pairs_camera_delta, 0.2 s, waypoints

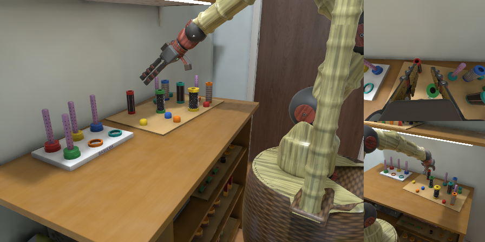R -137 -184 1116, -68 53 50, 37 -33 87, 38. Camera 390, -1 -93 -36

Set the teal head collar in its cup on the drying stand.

position x=+13 y=-27 z=+52 rotation rx=+0.5 ry=+4.4 rz=+2.4
